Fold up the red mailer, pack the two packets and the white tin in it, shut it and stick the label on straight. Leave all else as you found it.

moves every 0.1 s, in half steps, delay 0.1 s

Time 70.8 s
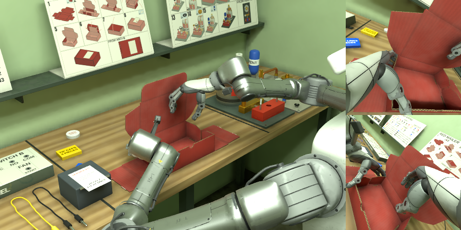C525 R506651582466594507408465518060t512513634i525589636m507588636r489588631e625642603 L485676561556558559580480444104t506537616i525363616m507361616r489367618e471662430

R460498539t502528495i499484498m500491498 Lt499491506m500504502
R460500542t500497500i500501500m500501500 Lt499490507i499506504
R469498537m500504501 Lt499489507
R509498497501498501500r499502500 Lt499488508i499507504
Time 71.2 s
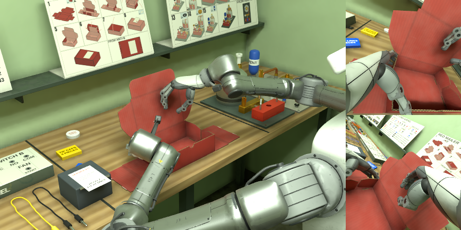C525 R497650590464593507409463517033t515531632i524578635m507582634r489586631e620642602 L485676561556558559580480444104t506538616i525361616m506361616r489367618e471662430

R553500465500494500500r499503501 Lt499487508i499508504m500505502
R577502475500476497500r499503501 Lt499486509
R581504505500454494500 Lt499487508
R580506525499444493500r500501500 Lt499488508
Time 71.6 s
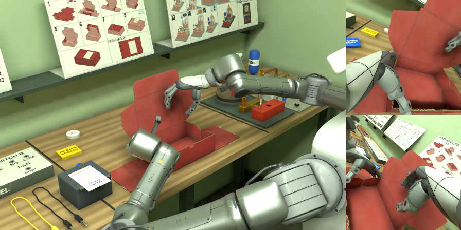C525 R504650587464593505407463509055t513515634i525587636m507587635r488588632e628641603 L485676561556558559580480444104t506537617i525365617m506362616r489367618e471662430

R580504533499442493500 Lt499488508i500504503
R580504539499444493500r501499499 Lt499488508
R579506543499448493500 Lt499492505i500502501m500502501
R573510551500464492500r500499500 Lt499496503i500499500m500501501
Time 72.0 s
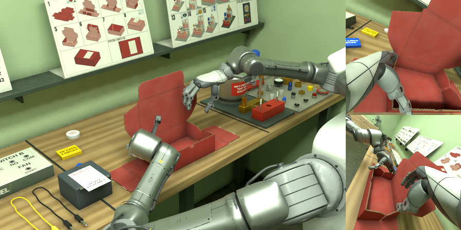C525 R522652593469595491410468470056t513515634i525587636m507587635r489588632e645630606 L485676561556558559580480444104t506536617i525365618m506363617r489367618e471662430

R570516560503480492500 Lt499496503
R570522568504488490500 Lt499494504
R567524568501490490500 Lt499493505i500502501
R542516543501494493500 Lt499492505i500503501
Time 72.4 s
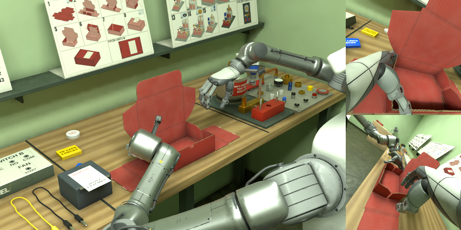C525 R537655606476596488416473453056t513515634i525587636m507587635r489588631e652631606 L485676561556558559580480444104t506538616i525363617m506362616r489367618e471663430

Lt499491506i500504502m500503501
R503500500 Lt499490506
Lt499489507i500504502
Lt499489507i500504502
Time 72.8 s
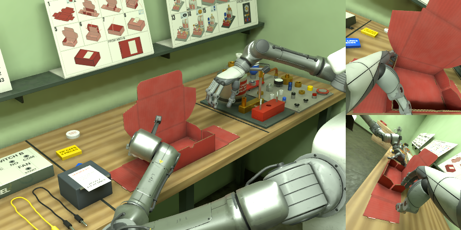C525 R543658612479597488417476451056t513515634i525587636m507587635r489587631e654631606 L485676561556558559580480444104t506538616i525364617m506362616r489367618e471662430

Lt499488508m500503502
R500498500 Lt499488508i500504503
R501498501 Lt499487508m500504502
Lt499487508
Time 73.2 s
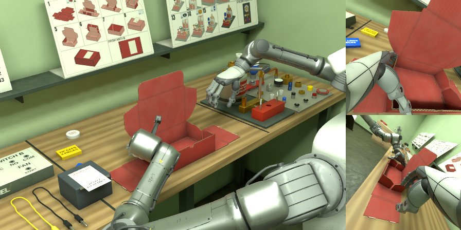C525 R543658612479597488416476451056t513515634i525587636m507587635r489587631e654631606 L485676561556558559580480444104t506537616i525366618m506362617r489367618e471662430

Lt499487508
Lt499487508i500504502
Lt499487508
Rt500499500i500501500m500499500 Lt499487508
Rt499494501i498507501m499488495r500493498 Lt499487508
Rt497485501i495516501m499472479r499475488 Lt499487508
Rt497480499i494520499m500466459r500458462 Lt499487508
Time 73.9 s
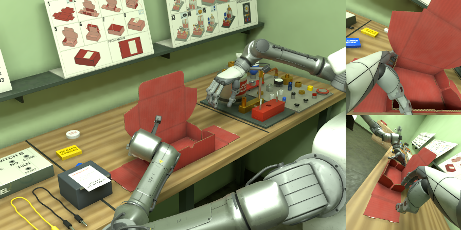C525 R543657612479597488416476451057t512513634i524590636m506582634r489585631e654631606 L485676561556558559580480444104t506536617i525366618m506363617r489367618e471662430

Rt497483498i494516497m501477456r500468453 Lt499487508
Rm501490471r502486458 Lt499487508
Lt499487508
Rt500499500m500499495 Lt499487508
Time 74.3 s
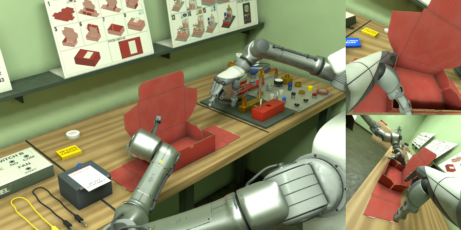C525 R543657612479597488416476451072t509491633i517611634m506548585r489544580e654631606 L485676561556558559580480444104t506536617i525366618m506363617r489367618e471662430

Rr500500497 Lt499487508
R501500499t501503501i500495502 Lt499487508
R504508499499502501500t501507501i500490502 Lt499487508
R509518497497504503500t502509501i500488501 Lt499487508
